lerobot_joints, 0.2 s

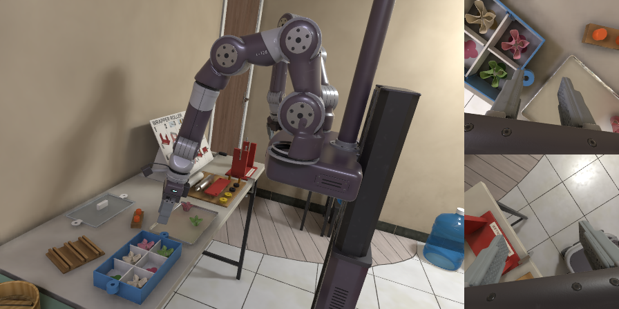R joints 36 33 6 146 66 -28 -172, 208 -417 231, -16 -42 -89, -94 35 0, 94. L joints 6 13 83 71 104 -6 102, 391 242 98, 20 12 -97, 53 -85 0, 47. Torso joints 864. Base. Camera -31 905 575, 31 -89 -32, -92 -37 13
{"right_j1.pos": 36.3, "right_j2.pos": 32.6, "right_j3.pos": 5.8, "right_j4.pos": 145.9, "right_j5.pos": 66.5, "right_j6.pos": -28.3, "right_j7.pos": -171.6, "right_grip.pos": 100, "left_j1.pos": 5.5, "left_j2.pos": 13.1, "left_j3.pos": 82.9, "left_j4.pos": 70.5, "left_j5.pos": 104.1, "left_j6.pos": -5.8, "left_j7.pos": 101.6, "left_grip.pos": 50, "t1.pos": 863.6, "forward.pos": 0.0, "left.pos": 0.0, "turn_left.pos": 0.0}

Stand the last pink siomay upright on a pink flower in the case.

{"right_j1.pos": 36.4, "right_j2.pos": 32.6, "right_j3.pos": 5.8, "right_j4.pos": 145.9, "right_j5.pos": 66.5, "right_j6.pos": -28.2, "right_j7.pos": -171.7, "right_grip.pos": 100, "left_j1.pos": -5.1, "left_j2.pos": 17.0, "left_j3.pos": 78.3, "left_j4.pos": 70.8, "left_j5.pos": 113.5, "left_j6.pos": -9.3, "left_j7.pos": 109.5, "left_grip.pos": 50, "t1.pos": 863.6, "forward.pos": 0.0, "left.pos": 0.0, "turn_left.pos": 0.0}
